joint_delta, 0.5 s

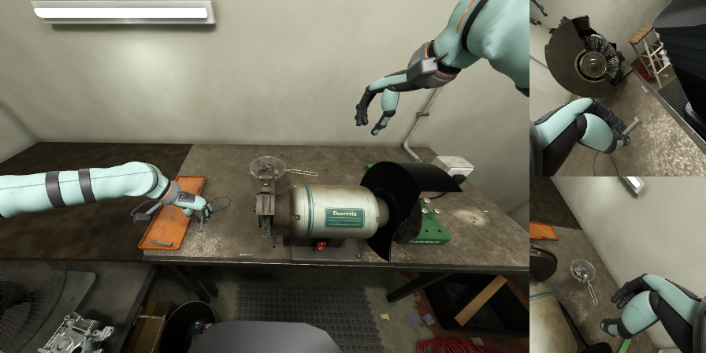R joints 83 72 -38 112 121 -110 77, 456 -204 373, 0 0 -100, 96 30 0, 28, tips 13 19 104, 18 60 106, 3 59 105. L joints 69 80 -80 116 125 -46 -30, 398 204 87, -2 -2 -100, -21 98 -2, 3, tips 12 -31 104, 18 -46 106, 4 -47 106. Torso joints 322. Base. Head 2 40. Camera 103 4 548, 73 2 -68, 3 -100 0

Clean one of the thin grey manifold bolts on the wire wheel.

R500500500500500500500501t500500500i500500500m500500500 L541425514517485365411497t502486495i499509497m500505497 B500500500
